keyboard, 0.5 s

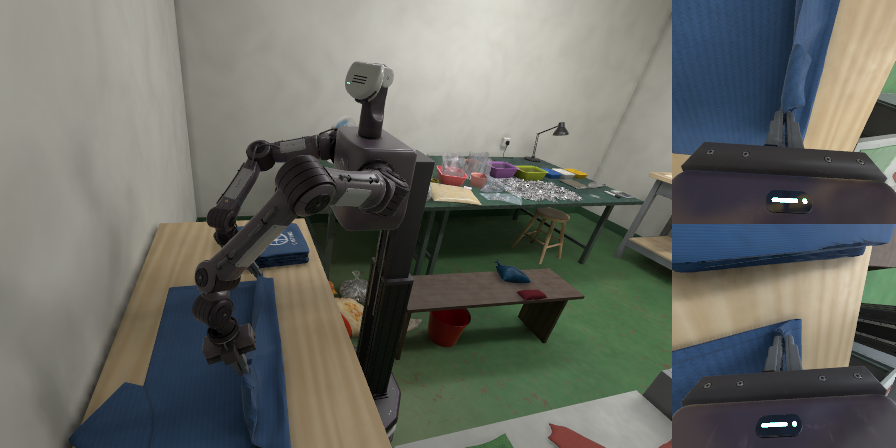R -227 801 1072, 49 86 13, 83 -51 22, 4. L -165 732 583, 26 96 7, 93 -26 25, 4. Base. Camera 852, 4 46 89, 100 -9 0

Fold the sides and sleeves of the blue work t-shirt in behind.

R> x4 L> r1 x4
